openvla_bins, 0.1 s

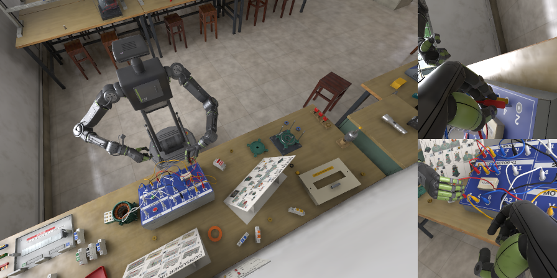R -374 88 1225, 65 -12 75, 60 68 -41, 12, tips 17 28 106, 17 66 108, 6 43 74, -10 40 66, -22 40 60. L -115 145 1233, -19 96 18, 92 24 -30, 1, tips 15 -38 123, 22 -58 126, 4 -51 125, -12 -48 122, -28 -50 109. Base. Camera 2018, -4 -51 -86

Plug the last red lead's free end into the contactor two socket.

128 128 128 128 128 128 31 128 128 128 128 128 128 128 128 128 128 128 128 128 128 128 129 128 129 128 128 128 0 128 128 128 128 128 128 128 128 128 128 128 128 128 128 128 128 128 128
